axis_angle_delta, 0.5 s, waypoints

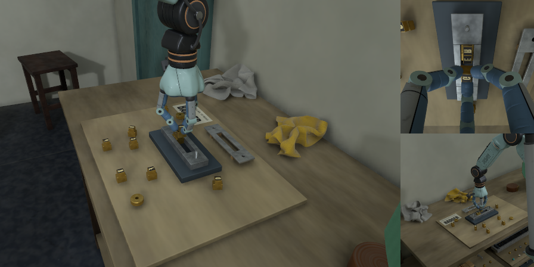R 462 166 84, 1 0 -100, 94 -34 1, 12, tips 0 -15 146, 13 7 146, -11 6 145. Base. Camera 298 -417 449, 29 79 -53, 95 -31 5

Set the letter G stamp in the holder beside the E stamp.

position: 0.0 0.0 -0.8; rotation: 0.09 -0.24 0.97 2.3; gripper: 0.0; thumb: 0.0 0.7 -0.3; index: -0.5 -0.6 -0.3; middle: 0.4 -0.3 -0.2
base: 0.0 0.0 0.0
